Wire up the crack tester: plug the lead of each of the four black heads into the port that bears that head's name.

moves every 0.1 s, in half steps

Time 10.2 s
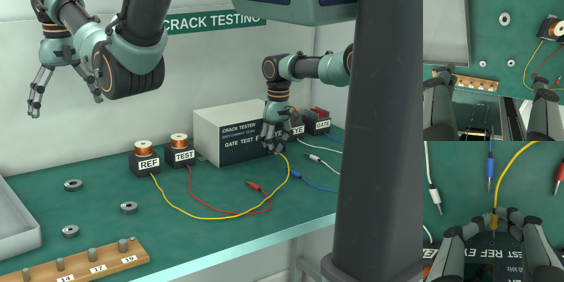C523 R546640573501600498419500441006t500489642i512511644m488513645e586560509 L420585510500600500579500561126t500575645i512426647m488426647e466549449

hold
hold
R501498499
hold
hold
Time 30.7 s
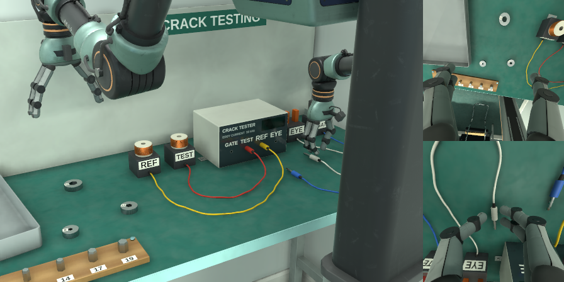C523 R578643583500600500419500442022t500480645i512519647m488519646e607555514 L420585510500600500579500561126t500575645i512426647m488426647e466549449

hold
hold
R499510499
R499524499
R499530499
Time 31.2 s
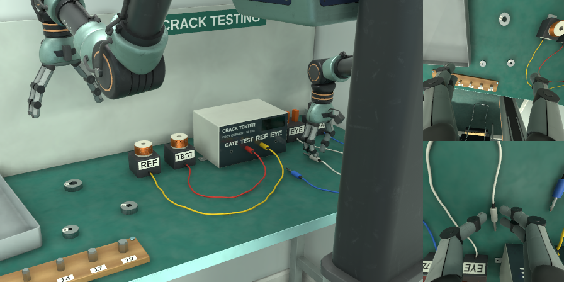C523 R578646583500600500419500442022t500480645i512519647m488519646e605555515 L420585510500600500579500561126t500575645i512426647m488426647e466549449

R499530499500502500500
R501526499
R500522497
R500522497
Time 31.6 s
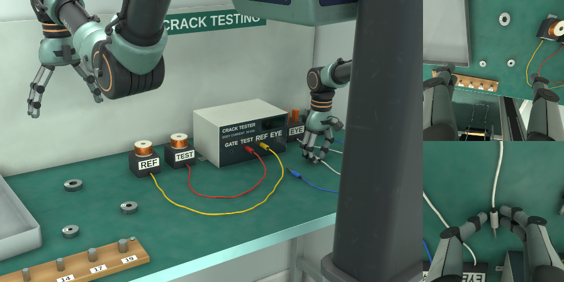C523 R577650583500600500418500442022t500480645i512519646m488519646e601555516 L420585510500600500579500561126t500575645i512426647m488426647e466549449

R500528497
hold
R502528496t500505499i500497500m500497500
Rt500510497i500493499m500494499
